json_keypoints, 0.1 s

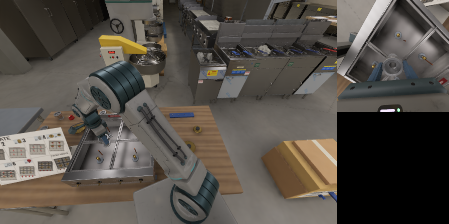R 475 317 251, -6 1 -100, 90 44 -5, 56. Base. Head -21 46. Camera -2 121 855, 64 -25 -72, -36 -93 0
{"arm": {"points": [481.9, 315.6, 371.1, 441.2, 299.9, 253.1, 509.0, 333.1, 249.5]}, "base": [0.0, 0.0, 0.000], "head": [-0.372, 0.809]}

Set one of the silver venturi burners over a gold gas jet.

{"arm": {"points": [472.3, 359.8, 365.1, 446.0, 336.2, 245.8, 490.4, 384.3, 244.5]}}
